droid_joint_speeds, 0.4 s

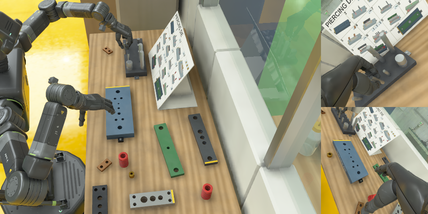R joints 119 78 -68 127 103 -88 29, 369 -269 223, 0 1 -100, 91 42 0, 96, tips 15 -12 123, 21 106 124, 4 106 125, -13 107 122, -28 104 102. L joints 102 58 -82 97 79 -67 24, 581 277 101, 0 0 -100, -96 28 0, 4, tips 16 -35 124, 24 -53 125, 6 -54 125, -10 -41 58, -21 -40 53. Torso joints 197. Base. Camera 384 -1108 1163, 19 65 -74, 97 -26 1

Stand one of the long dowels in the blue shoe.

[0.00, 0.00, 0.00, 0.00, 0.00, 0.00, 0.00, 0.00, 0.000, 0.000, 0.000, 0.000, 0.000, 0.000, 0.000, 0.000, 0.000, 0.000, 0.000, 0.000, 0.000, 0.000, 0.000, 0.13, -0.30, -0.01, 0.44, -0.10, -0.18, 0.56, 1.00, 0.002, -0.010, -0.005, 0.000, 0.004, -0.001, 0.001, 0.003, -0.001, 0.000, -0.002, -0.004, -0.001, -0.003, -0.002, -0.001, 0.000, 0.000, 0.000]
